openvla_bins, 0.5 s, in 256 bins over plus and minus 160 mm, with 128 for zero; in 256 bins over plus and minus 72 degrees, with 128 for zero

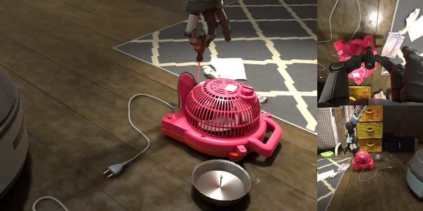R 141 -202 1186, 5 87 49, 70 -39 61, 19, tips 0 -24 175, 30 96 176, 0 18 177, -30 96 176. Camera 707, 1 -85 -53

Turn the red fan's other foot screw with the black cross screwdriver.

129 130 131 126 118 119 7 128 128 128 128 128 128 128 128 128 128 128 128
